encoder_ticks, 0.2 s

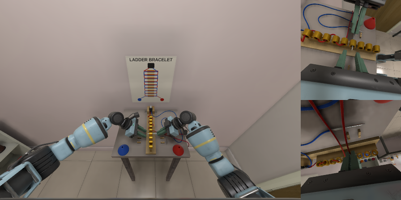R joints 42 12 -24 85 62 -86 117, 485 -55 56, -1 70 -71, -100 -1 1, 3. L joints 60 29 -62 84 88 -58 -55, 485 38 54, 0 -71 -71, -100 0 0, 26. Torso joints 488. Base. Head 0 40. Camera 137 0 621, 77 0 -64, 0 -100 0
2522,2185,1776,3011,2758,1070,3378,3,2732,2377,1343,3005,3046,1384,1424,26,488,0,0,2048,2048,2504

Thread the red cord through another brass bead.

2526,2169,1765,3005,2745,1077,3387,0,2732,2376,1342,3004,3045,1385,1424,26,488,0,0,2048,2048,2504
